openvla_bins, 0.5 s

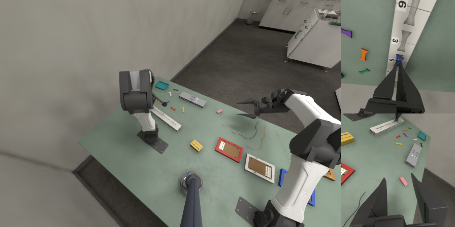R 380 -27 633, -78 5 62, 2 -100 10, 58. L -133 -51 786, -21 44 87, -65 60 -46, 7. Camera 637, 0 -60 -80

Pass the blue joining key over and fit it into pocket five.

128 128 128 128 128 128 196 131 129 128 148 111 145 0
